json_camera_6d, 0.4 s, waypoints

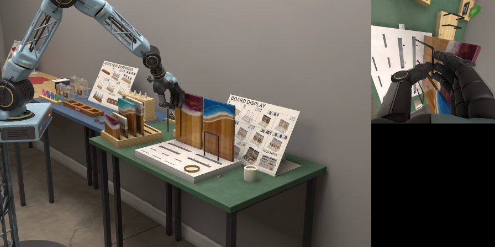R -56 -90 2263, 34 74 58, 63 -64 44, 0, tips 0 -13 175, 30 10 178, 0 10 177, -30 10 178. Base. Camera 812, 0 -96 -29
{"arm": {"position": [-0.056, -0.090, 2.263], "rotation": [-0.698, -0.215, 0.683, 0.628, -0.642, 0.439], "gripper": 0.000, "thumb": [0.000, -0.013, 0.175], "index": [0.030, 0.010, 0.178], "middle": [0.000, 0.010, 0.177], "ring": [-0.030, 0.010, 0.178]}, "base": [0.000, 0.000, 0.000]}

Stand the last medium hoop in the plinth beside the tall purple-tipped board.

{"arm": {"position": [-0.020, -0.055, 2.256], "rotation": [-0.653, -0.216, 0.726, 0.660, -0.632, 0.406], "gripper": 0.000, "thumb": [0.000, 0.005, 0.166], "index": [0.030, -0.002, 0.173], "middle": [0.000, 0.001, 0.173], "ring": [-0.030, 0.000, 0.174]}, "base": [0.000, 0.000, 0.001]}
